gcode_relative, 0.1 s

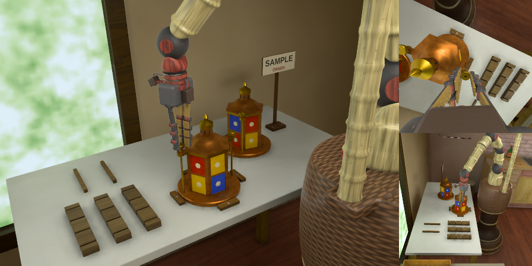R 433 330 972, 0 0 -100, -41 91 0, 22. Base. Camera -402 743 1444, 78 -45 -43, -52 -86 -5

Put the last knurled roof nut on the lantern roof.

G91 G1 X0.2 Y0.3 Z-1.3 A0.0 B0.0 C0.0 S16.2
